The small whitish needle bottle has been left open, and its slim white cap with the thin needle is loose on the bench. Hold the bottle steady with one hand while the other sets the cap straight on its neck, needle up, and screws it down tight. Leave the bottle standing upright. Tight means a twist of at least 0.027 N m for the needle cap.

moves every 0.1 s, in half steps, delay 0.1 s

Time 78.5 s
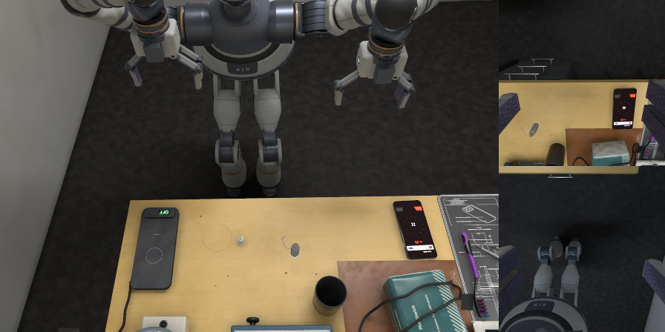C556 R452654415500600500400500500120e405626454 L560664406500600500600500500120e590636459

hold
R504508493500498500500 L495508493496490504500
R512520481498496499500 L487520482489476513500
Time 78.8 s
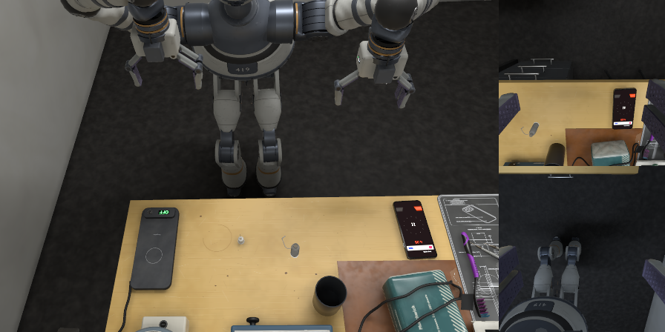C556 R452654414500600500400500500120e405626454 L560665406499600499600501502120e590636459

R520532468496494500500 L477532469485460522500e528536498
R526542457494492499500 L473542460482448531500e538554494
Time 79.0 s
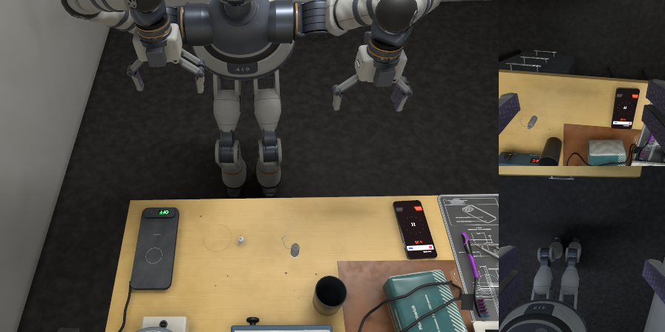C556 R454658411500600499400500498120e406627452 L557668403493600494599508514120e592638459

R529550450492492498500 L469546454481440538500e542564496
R532554444492490498500 L468546453484438541500e541566502
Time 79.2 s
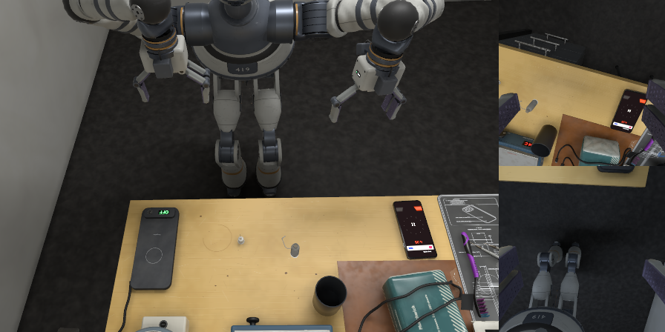C556 R457662406501600497400500495120e408628449 L555672398484598485592520533120e596644459

R536558442492488498500 L467546455487438545500e539568506
R536558440492488498500 L468546455490440547500
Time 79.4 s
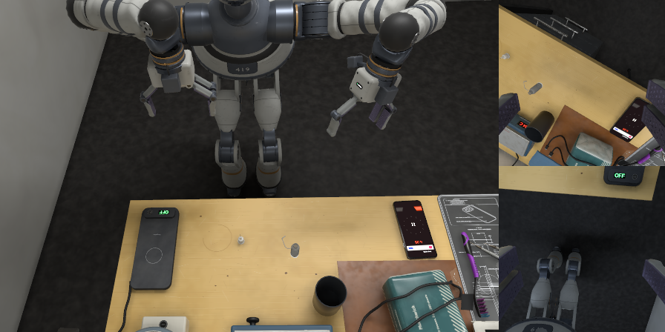C556 R460668400501600495400501491120e410631445 L551677393474594476579535551120e600651459

R527544455492492498500 L477534466495456538500
R513522478 L488516483497478521500e511500519
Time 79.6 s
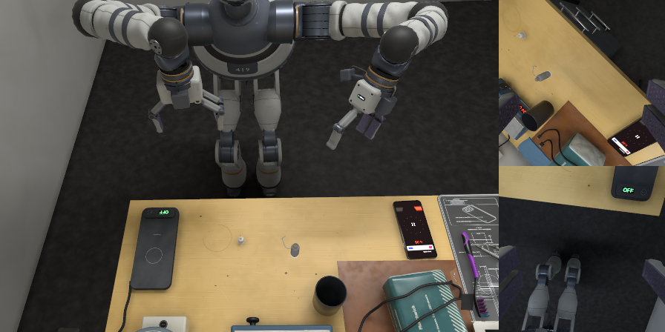C556 R463673395501600493401501488120e413633443 L548681390466589469564546562120e602655460

Le503476521
Le498468521
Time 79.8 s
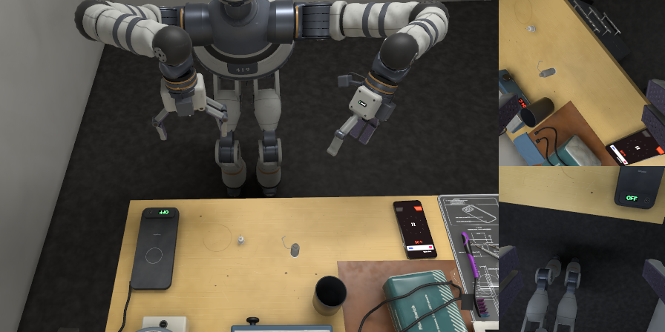C556 R464674395502600492401501487120e413633442 L548682389465588467560548564120e603653462

Le494468517
R503506495498498499460 L498504495500496504460e495474515
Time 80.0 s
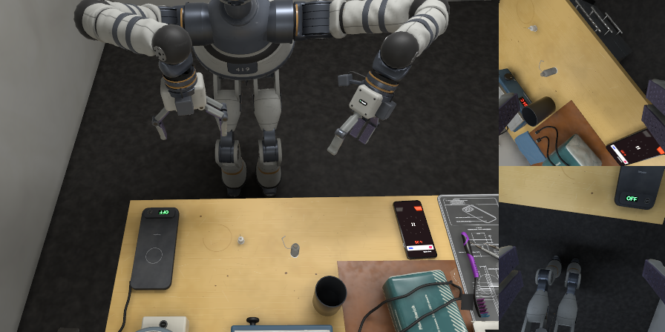C556 R464674395502600491401501488120e413633442 L548682389464588467560548563120e602649464

R514524476496496498460 L487518480500476522460e505496513
R527544455494492499460 L478532467502456541460
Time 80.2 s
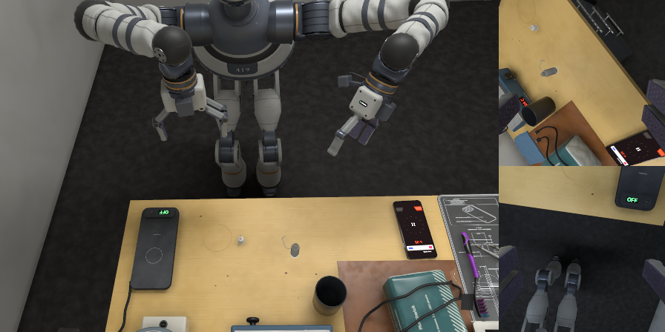C556 R465675393503599490401501486118e413634441 L547683388462585465554552567120e602648465

R536558442494490499460 L474542458504448551500
R536558440492488498460 L471542459504448555460
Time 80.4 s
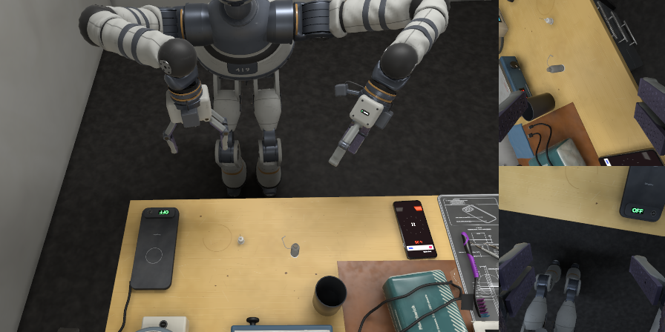C556 R468681387503599489401501483080e417637438 L544687383454579459531558576084e604651465

R536556442490488497460 L470542461504448555460
R536558442489488499460 L473540460507448557464
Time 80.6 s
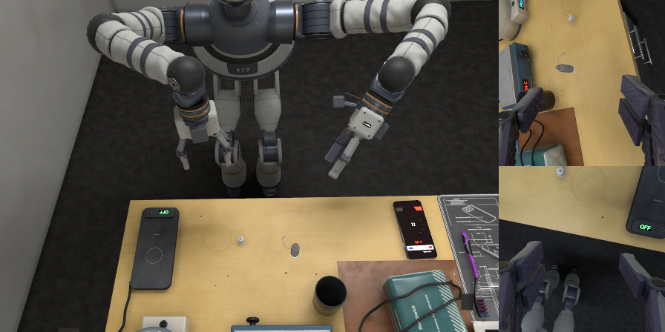C556 R472687381504599486402501479071e421640435 L541691379449570451506560580080e605654466

R536558440490490497460e537540469 L473538460508452560500
R536556442490490497482e539542470 L475540461508454560500
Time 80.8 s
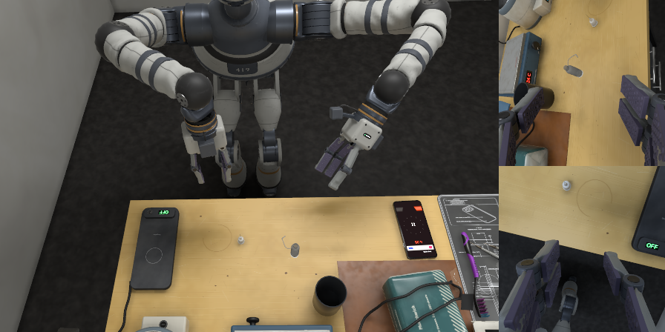C556 R475693376505599484403501475040e425644432 L538695375444561444480556581074e605656465

R535554443490490497500e539542475 L474540463510454561500
R533552447491490500500 L470540461510456561500
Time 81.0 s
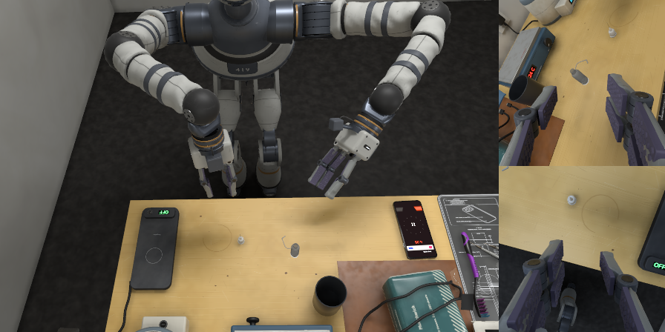C556 R479698370506598482404501472035e429648430 L536699371442552437457546577044e605657463

R528546452492490498500 L470538465511460563500
R523540458492492498500 L476534468508462560500e442452447
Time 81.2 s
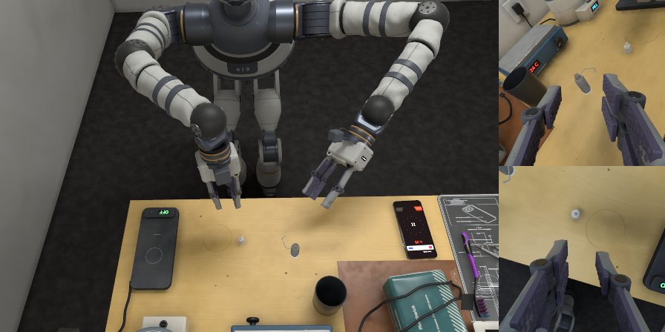C556 R482703365507598480405500469030e434652428 L533703367442542430438532571044e601652459

R520536463492494498500 L484530470507466553500e458488450
R520530470494494499500 L490528471507470544500e478524458
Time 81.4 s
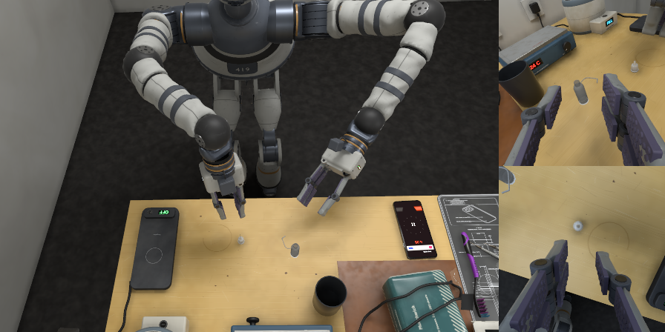C556 R483706362508597479406500467030e436654427 L531705365443535426427520566044e598650456

R517524475 L489522477506478534500e494540471
R512518481496496500500 L490516484504484524500e501540480
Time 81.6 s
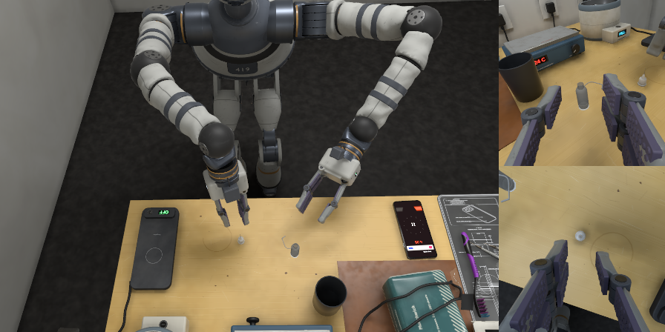C556 R485709359509597477406500465030e441658426 L530709362446528421418506557044e595654451

R507510490 L495508493502492514500
hold
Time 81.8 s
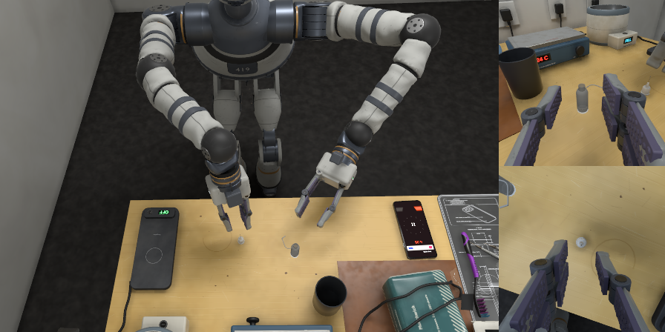C556 R486711358509597476407500464030e442659426 L529710361447525419416500554044e596657450

R501498498
L497500501500500500500
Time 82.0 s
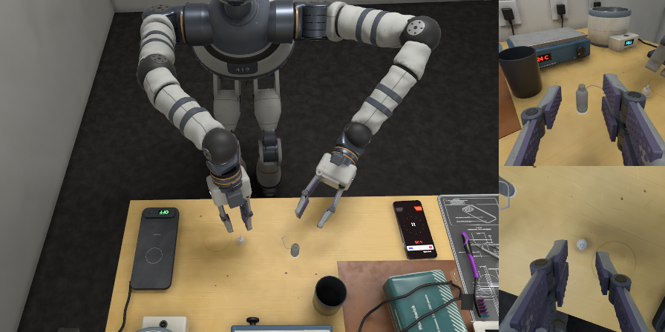C556 R486711357509597476407499464030e442659426 L529710361447525419416500554044e596657450

R500500500
hold
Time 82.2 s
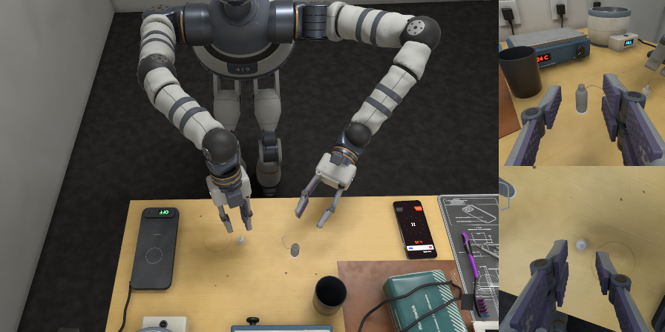C556 R486711357509597476407500464030e442659426 L529710361447525419416500554044e596657450

L500500500
R501508498 L498512495
R503522495 L493532488e495532482
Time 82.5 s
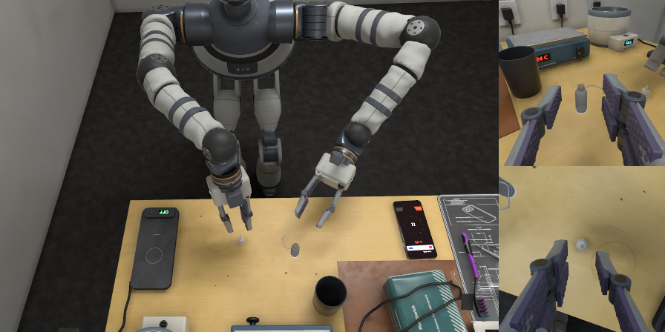C556 R486711357509597476407500464030e442659426 L529710361447525419416500554044e596658449

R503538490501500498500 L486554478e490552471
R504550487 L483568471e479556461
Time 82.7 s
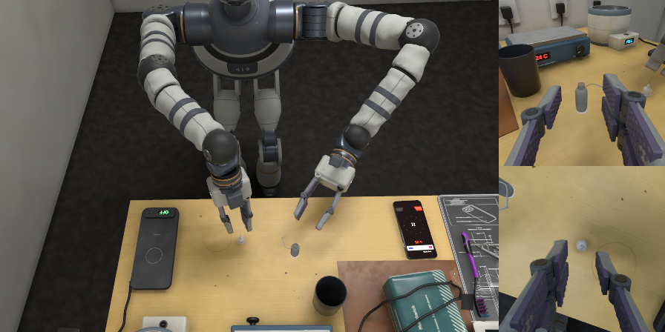C556 R487713357509597476407500464030e443661426 L528714359447525419416500554044e595662447

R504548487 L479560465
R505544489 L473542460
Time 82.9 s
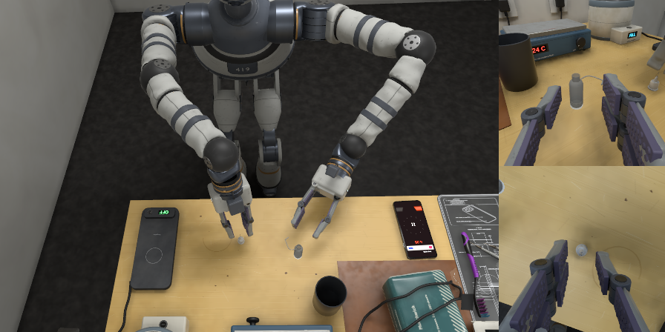C556 R487719355510597477407501464030e445665425 L526720356447525419416500554044e592667443

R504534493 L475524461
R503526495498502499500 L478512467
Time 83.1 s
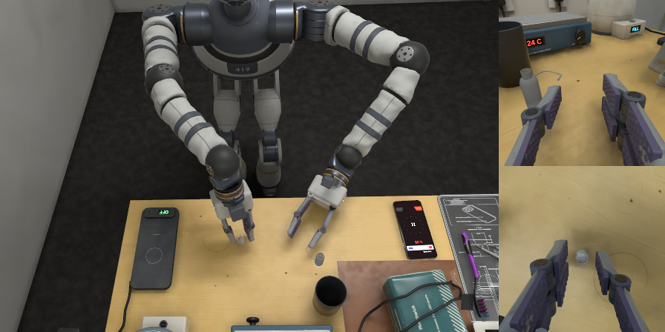C556 R488723354510597477407501464030e446667425 L523724352447525419416500555044e588670439

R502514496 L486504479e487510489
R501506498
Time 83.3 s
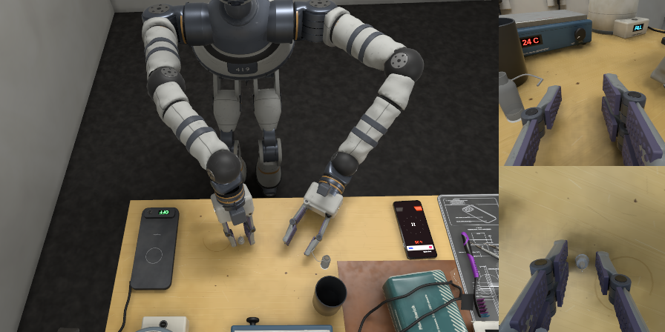C556 R488725354510597476407501465030e446668425 L522725348447525419416500555044e586671437

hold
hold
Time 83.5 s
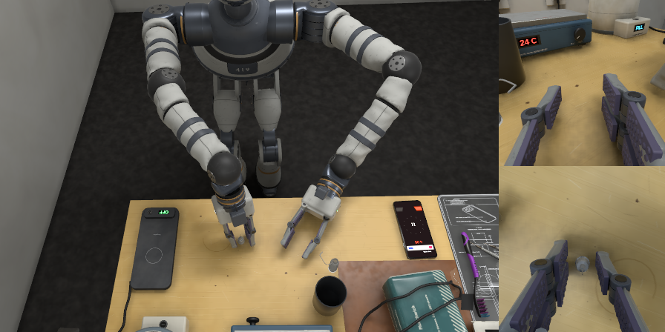C556 R488726354510597476406501465030e446668425 L521725348447525419416500554044e586671437

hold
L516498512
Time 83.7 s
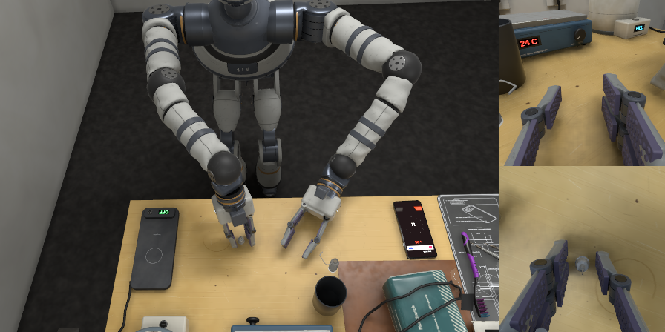C556 R488725354510597476406501465030e446668425 L521725348447525419416500554044e586671437

L532494525
L554492527
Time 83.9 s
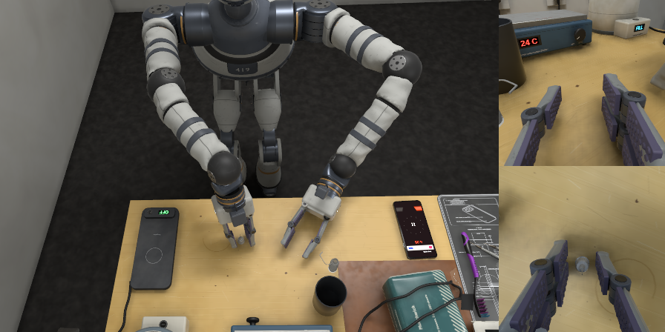C556 R488725354510597476406501465030e446668425 L523725350448525419416500554044e590671440

L566494515e556528550
L576496500e557556555
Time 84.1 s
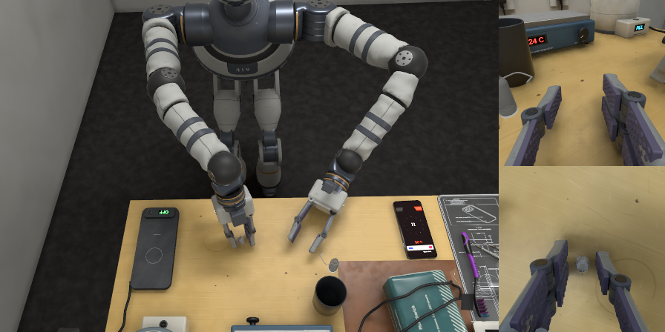C556 R488725354510596476406501465030e446668425 L529724352448525419416500554044e595673445

L575496488500502500500e548572553
L555498483e531580542
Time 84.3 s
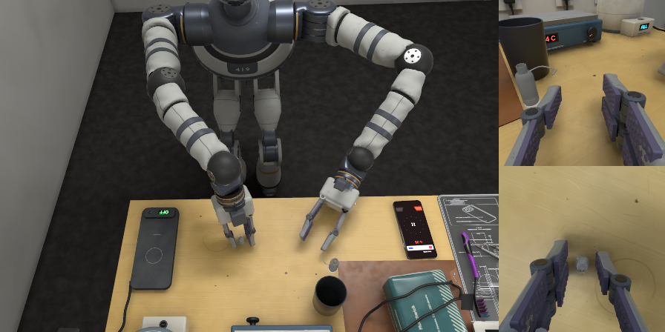C556 R488725354510596476406501465030e446668425 L536723352447525419416500555044e600680450

L543502477499496497500e514582529
L534506477e501582521
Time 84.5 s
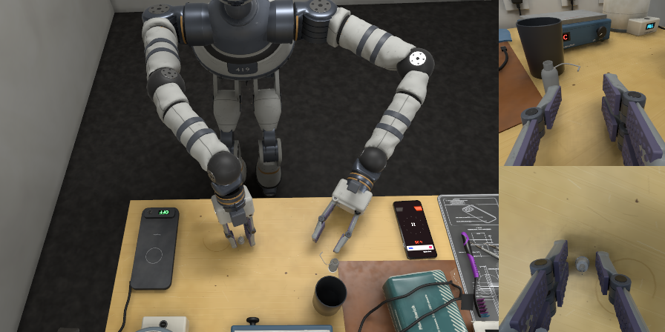C556 R488725354510596476406501465030e446668425 L541723350447526419416500555044e602688453

L528500480497500501500e495568515
L518496482e490548506
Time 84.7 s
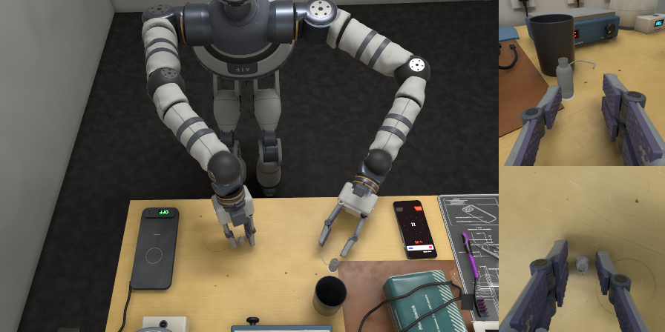C556 R488725354510596476406501465030e446668425 L545724347448526419416501554044e601695455

L503498472e481530488
L486504462e469522472
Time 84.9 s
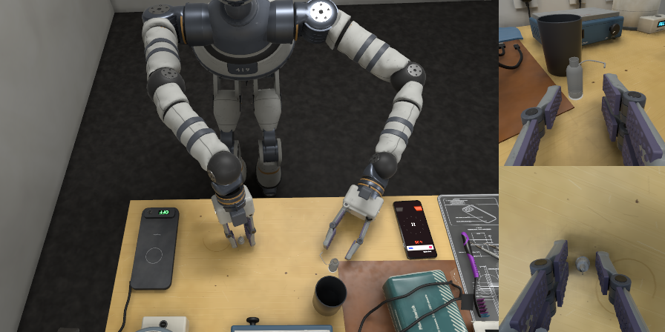C556 R488725354510596476406501465030e446668425 L546724346447525419416500555044e599698454

L480506463e470514470
L485504472e478508478
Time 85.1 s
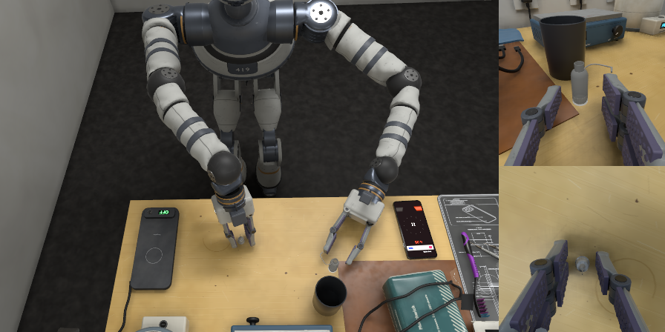C556 R488725354510596476406501465030e446668425 L544724342447525419416500555044e596700451

R500500500 L490502484500498500500e487502487
hold
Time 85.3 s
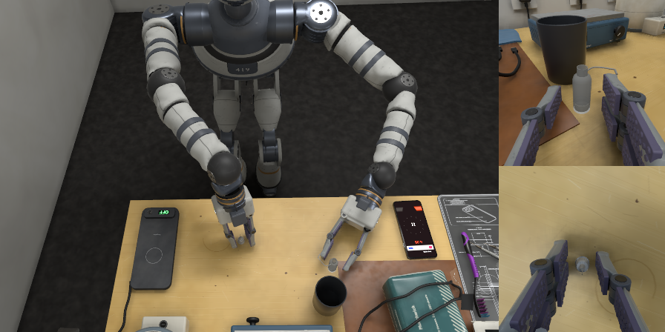C556 R488725354510597476406501465030e446668425 L543725339447525419416500555044e595701449

hold
hold
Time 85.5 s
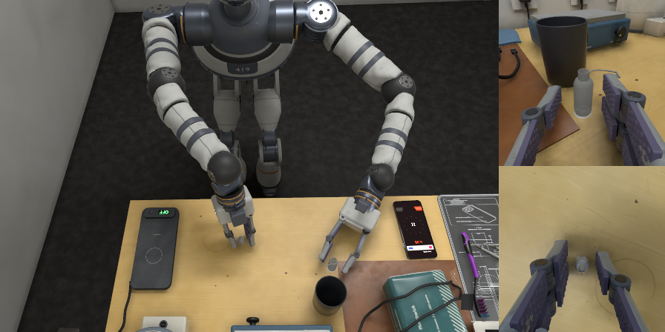C556 R488725354510597476406501465030e446668425 L543725339448525419416500554044e594701449

hold
L501500503
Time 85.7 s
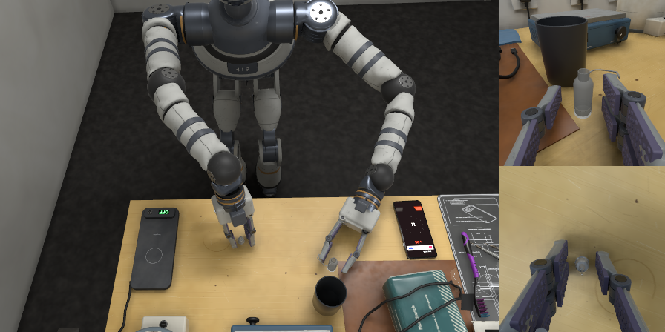C556 R488725354510597476406501465030e446668425 L543725339448525419416500554044e594701449

R500498500500500500481 L500500504500500500470
hold
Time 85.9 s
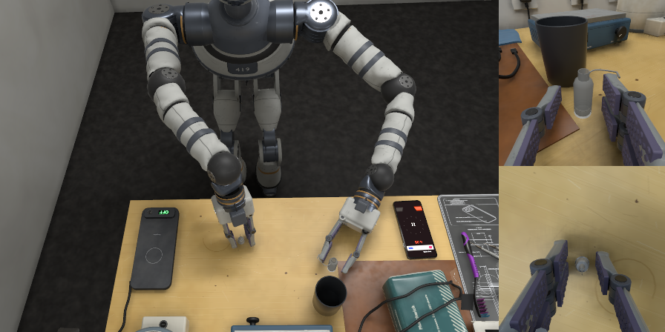C556 R488725354510597476406501465030e446668425 L543725339448525419416500554044e595700449

hold
hold
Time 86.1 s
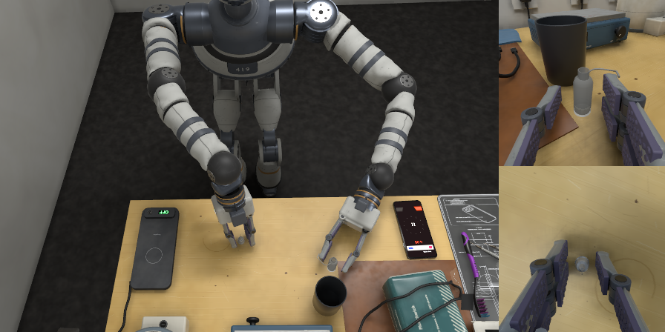C556 R488725354510597476406501465028e446668425 L543725339448525419416500554044e595700449

hold
hold
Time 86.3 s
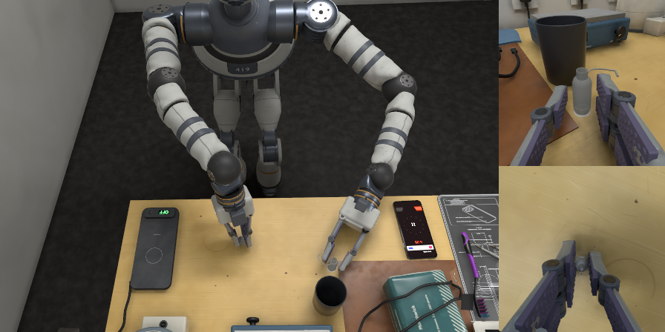C556 R488725354510597476406501465014e446668425 L543725339448525419416500554019e595700449

R500498500 L499498502
R498488504 L489484508
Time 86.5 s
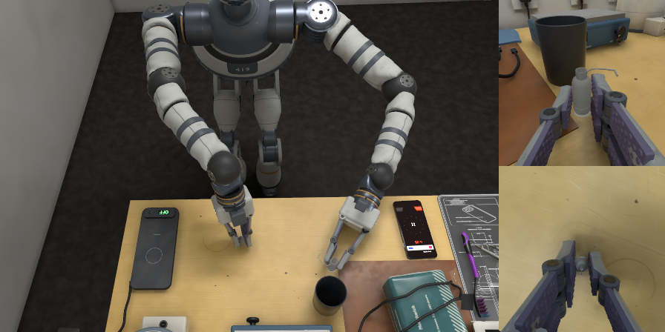C556 R488725354510597476406501465014e446668425 L543725339448525419416500554019e595700449

R499478506 L478472518
R497472510 L466472528
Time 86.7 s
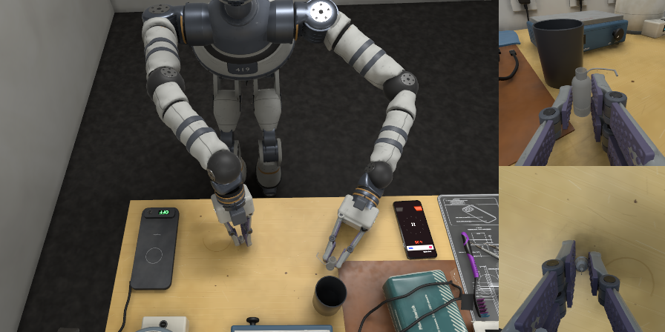C556 R488723354510596476406500465014e445666425 L541722341448525418416501554019e597695449

R499470511 L460482536e507400486
R501470512 L463490540502500501500e501414489
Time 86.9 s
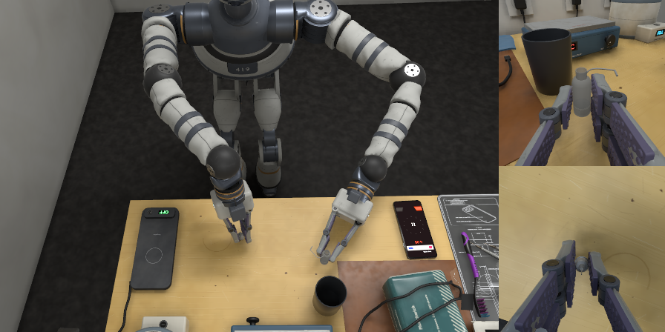C556 R487720355510596475406500465014e444664425 L536719344448524418416500554019e598684448

R506462519 L454498549503498499500e494428490
R512452526 L441500556e485434486
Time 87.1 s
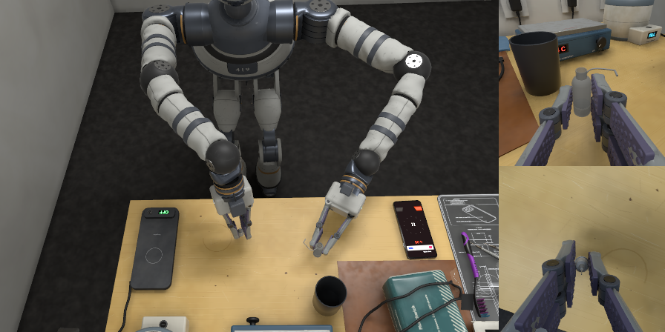C556 R488717357510596476406501465014e442662426 L532719349448524418415500553019e597677447

R515446532 L431500564501496498500
R519450538 L427504567
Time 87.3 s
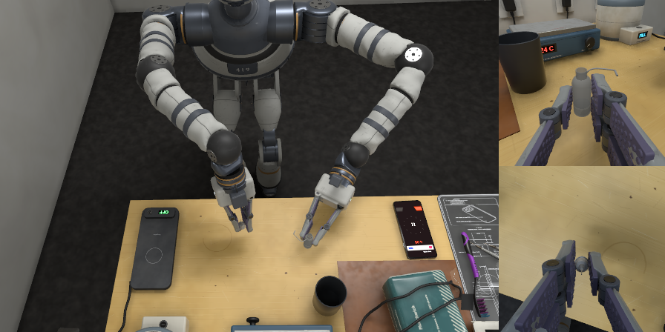C556 R489711360510596475406500465014e441658426 L526719355449524417415500552019e595671445

R519454543 L424504567501498498500
R520464546e488470507 L424502567501498498500
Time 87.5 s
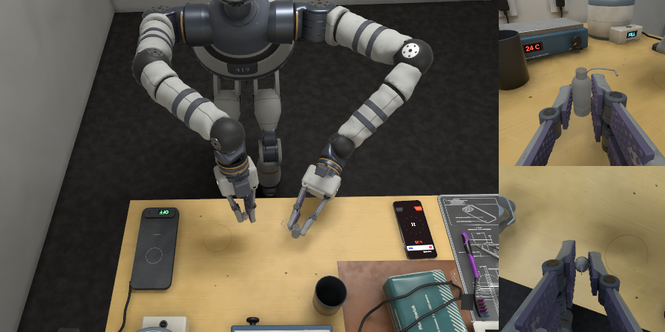C556 R491706364510596475406500465014e439653428 L519719362451524417414500551019e593668443

R520478546e486478506 L425502566
R521490544e486484506 L429502563502498501500
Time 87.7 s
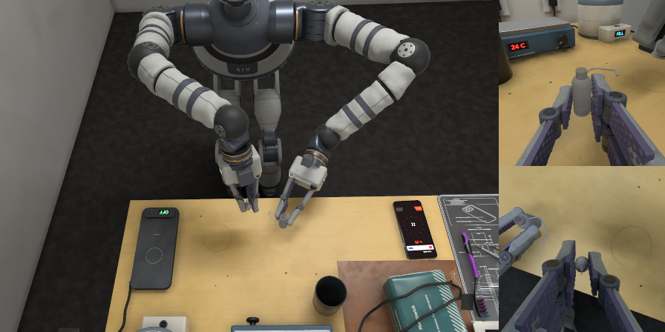C556 R493704369510596475406500465014e438651429 L512719368452525416413501550019e589665441

R516498539 L437504556502498501500
R514500534 L445502549500498500500
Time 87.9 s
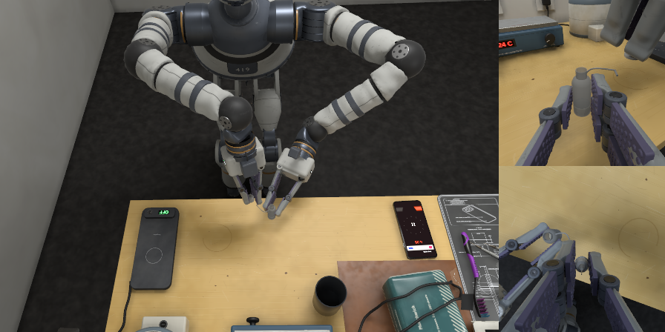C556 R495703373510596475406500465014e437649429 L505719374453525416413500549019e585665438

R511502528 L457502537
R508504520 L466500528
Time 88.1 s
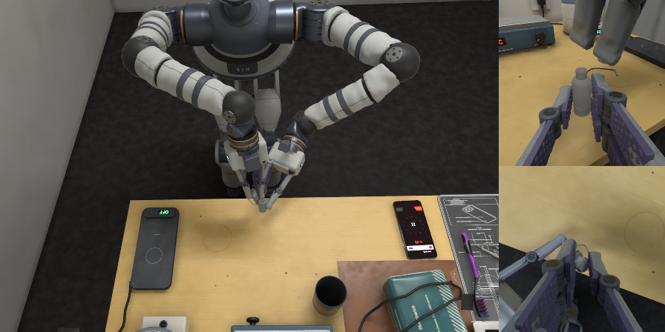C556 R496703376510596475406500465014e436648430 L501719378453525415412500548019e582665435

R504502511 L480500517
R502500505 L492500507
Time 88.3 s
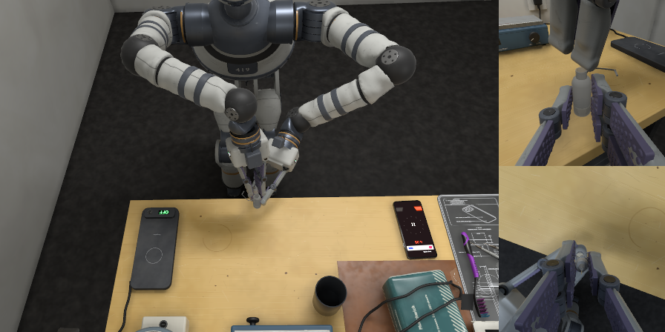C556 R497704377510596475406500465014e436648430 L498719380453525415413500549019e580665434

hold
hold
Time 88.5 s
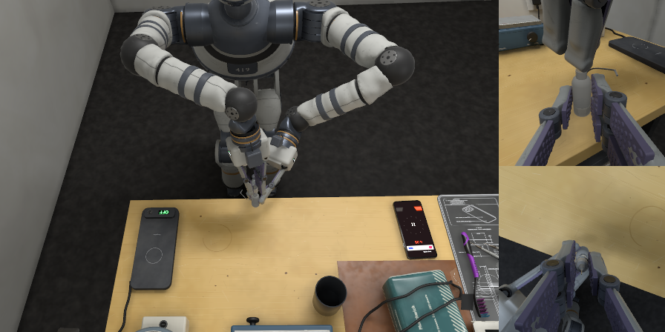C556 R497704378510597476406501465014e436648430 L498719380453525415413500549019e580665434

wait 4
R499502497
R500506496
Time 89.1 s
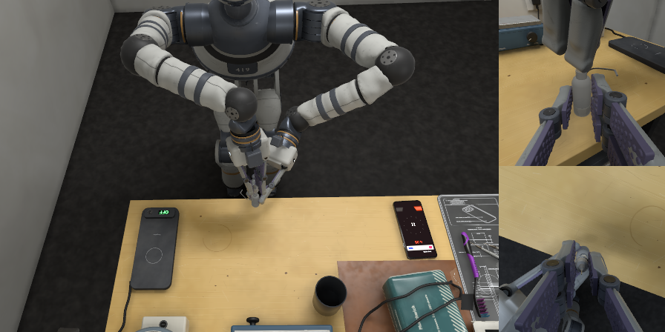C556 R497704378510597476406501465014e436648430 L498719380453525415413500549019e580665434

R499508493
R500510496
